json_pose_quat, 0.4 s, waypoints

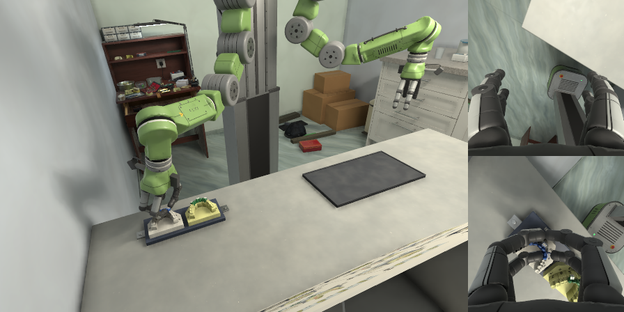R 276 -624 44, -17 -11 -98, -55 83 0, 0, tips 18 -8 131, 18 6 131, -18 14 131, -18 -13 130. L 399 380 122, 0 0 -100, 23 -97 0, 126, tips 18 74 147, 18 -74 147, -18 -74 147, -18 74 147. Base. Camera 843 -742 504, -73 47 -50, 57 81 -7
{"right": {"position": [0.276, -0.624, 0.044], "rotation": [0.100, 0.288, -0.952, 0.028], "gripper": 0.000, "thumb": [0.018, -0.008, 0.131], "index": [0.018, 0.006, 0.131], "middle": [-0.018, 0.014, 0.131], "ring": [-0.018, -0.013, 0.130]}, "left": {"position": [0.399, 0.380, 0.122], "rotation": [0.001, -0.993, -0.115, 0.000], "gripper": 0.126, "thumb": [0.018, 0.074, 0.147], "index": [0.018, -0.074, 0.147], "middle": [-0.018, -0.074, 0.147], "ring": [-0.018, 0.074, 0.147]}, "base": [0.000, 0.000, 0.000]}

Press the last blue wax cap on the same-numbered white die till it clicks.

{"right": {"position": [0.276, -0.623, 0.046], "rotation": [0.102, 0.288, -0.952, 0.030], "thumb": [0.018, -0.007, 0.130], "index": [0.018, 0.003, 0.129], "middle": [-0.018, 0.011, 0.129], "ring": [-0.018, -0.009, 0.129]}, "left": {"position": [0.400, 0.379, 0.122], "rotation": [0.002, -0.994, -0.110, -0.001]}}
